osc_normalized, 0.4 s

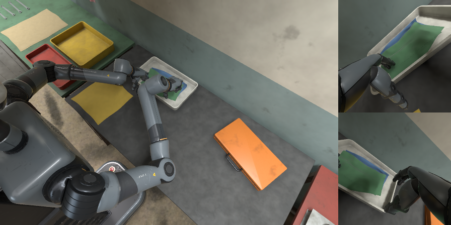R 641 -47 139, 6 -1 -100, 100 1 6, 70, tips 16 4 124, 27 90 125, 6 90 125, -13 40 67. L 611 179 31, -13 0 -99, -99 0 13, 96, tips 17 13 122, 29 -107 123, 6 -107 124, -13 -40 67. Base. Camera 194 -430 977, 36 32 -88, 67 -74 0

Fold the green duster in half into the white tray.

[0.000, 0.000, 0.000, 0.000, 0.000, 0.000, -0.46, 0.000, 0.000, 0.000, 0.000, 0.000, 0.000, 0.000, 0.000, 0.000, 0.000, 0.000, 0.000, 0.006, -0.002, 0.011, 0.000, 0.000, 0.000, -1.00, 0.000, 0.000, 0.000, 0.000, 0.000, 0.000, 0.000, 0.000, 0.000, 0.000, 0.000, 0.000, 0.000, 0.000, 0.000]
